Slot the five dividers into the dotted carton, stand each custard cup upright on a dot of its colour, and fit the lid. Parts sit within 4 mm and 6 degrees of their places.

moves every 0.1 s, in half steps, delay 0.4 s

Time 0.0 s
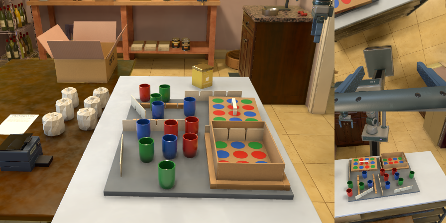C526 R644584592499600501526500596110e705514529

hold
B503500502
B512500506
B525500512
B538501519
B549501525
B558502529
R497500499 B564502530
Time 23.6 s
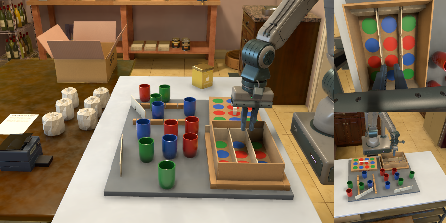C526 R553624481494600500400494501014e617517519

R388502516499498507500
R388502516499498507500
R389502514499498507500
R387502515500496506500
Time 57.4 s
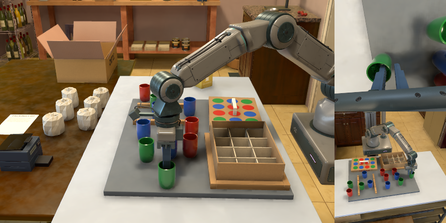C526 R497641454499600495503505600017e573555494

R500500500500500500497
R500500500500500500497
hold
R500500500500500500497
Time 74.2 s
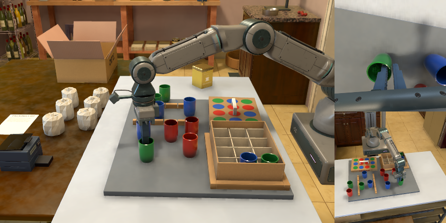C526 R480641487500600495477504597011e564563509

hold
hold
R500490500
R500472500500500500507
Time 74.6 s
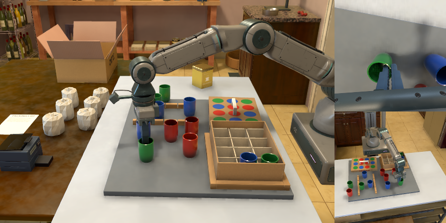C526 R480640487500600495477504597004e564563509

R500442500
R502414499
R511400495
R530404490
R556428479
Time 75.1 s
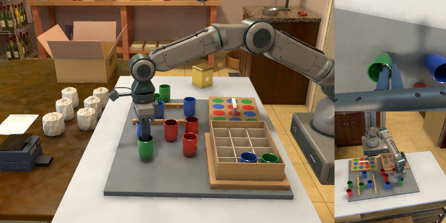C526 R480635487500600496477504597004e565562509

R583462470
R599488463
R607498460
R607500460
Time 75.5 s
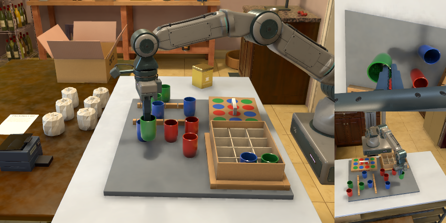C526 R486617484500600495477504597004e571552509

R608500462
R606500462
R605500461
R601504462
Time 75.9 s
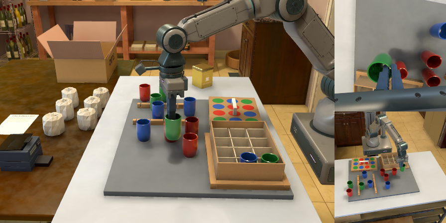C526 R506616476500600495477504597004e587535508

R598512464
R579518471
R552520480
R526516489
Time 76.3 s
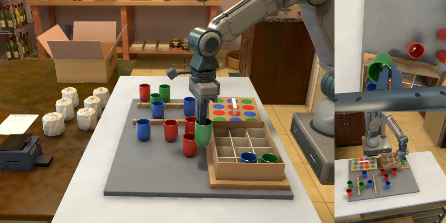C526 R528616468500600495477504597004e601526507

hold
hold
hold
R500500500
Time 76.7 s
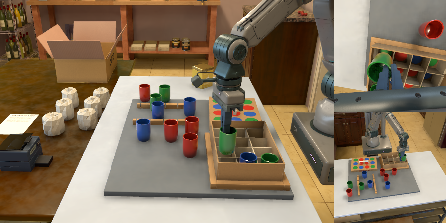C526 R539619463500600495477504597004e607523507

R500502500
R500516500
R500534500
R501556502
R501568502
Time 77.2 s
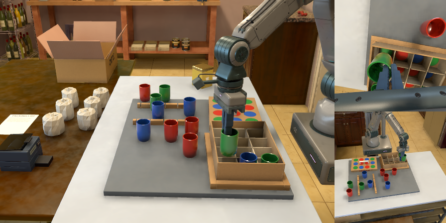C526 R540620463500600495477505597004e607523507

R501566502
R500556500
R500540500
R500528500
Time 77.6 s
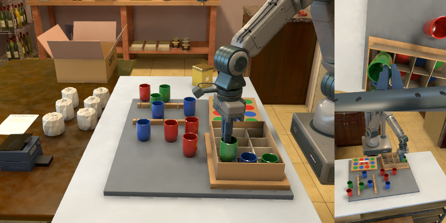C526 R540630463500600495477504597004e603525505

hold
R500504500
hold
hold
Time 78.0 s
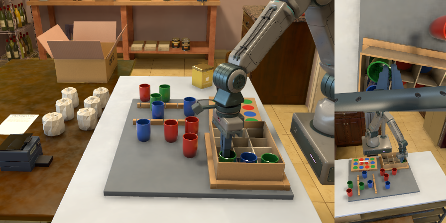C526 R540639463500600495477505597004e599528503

R500502500500502500513
hold
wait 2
R500490500
R500474500
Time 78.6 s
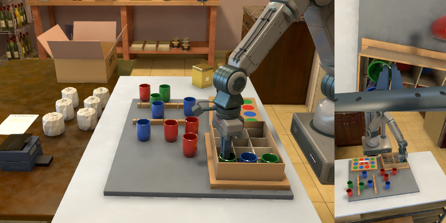C526 R540640463500600495478504597017e599528503

R492452508500498500500
R480436519
R457444537
R434470556
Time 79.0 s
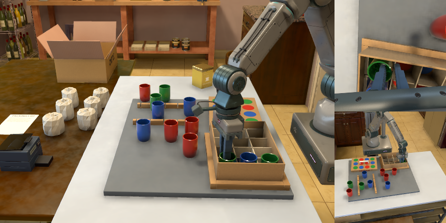C526 R540638463500600495478505597017e600527503

R420494568
R415502572
R417500571
R417500571
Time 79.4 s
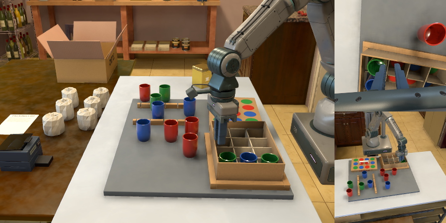C526 R532628470500600495477504597017e600526507

R414500570
R415500572
R417500571
R419500571
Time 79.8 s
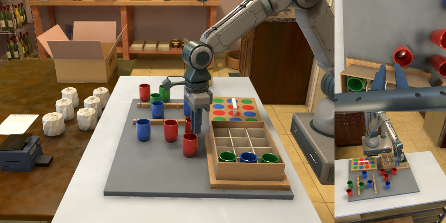C526 R515628485500600495477505597017e591532512

R416500570
R416500570
R418506569
R424512566
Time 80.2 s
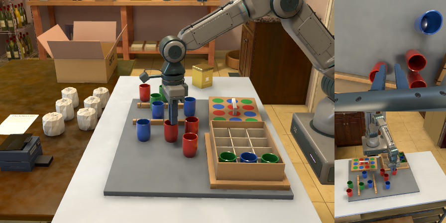C526 R498628500500600496477504597017e580540517

R438518554
R459516537
R477512518
hold
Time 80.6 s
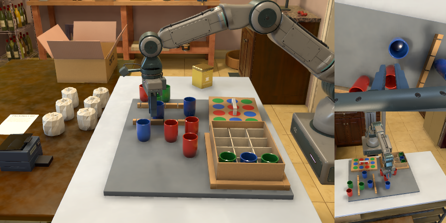C526 R482629514500600496477504597017e568554522

hold
hold
R500518500
R501540502
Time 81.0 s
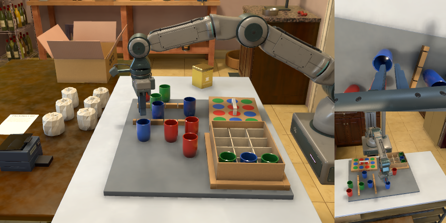C526 R476631519500600496477504597017e563562524

R499550503
R499540503
R500524500
hold
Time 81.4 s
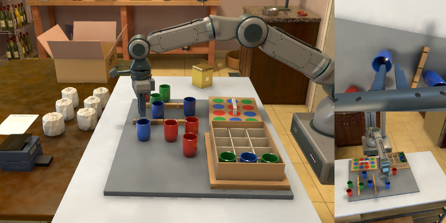C526 R476635519500600496477504597017e563563525

hold
hold
R500498500500500500497
hold
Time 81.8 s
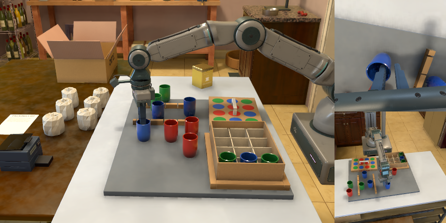C526 R476641519500600496477504597017e562564525

R500500500500500500497
hold
R500500500500500500497
hold
R500500500500500500497
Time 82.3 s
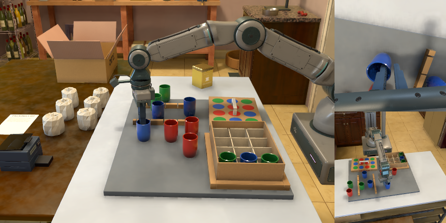C526 R476640519500600496477504597012e562564525

hold
hold
hold
R500490500
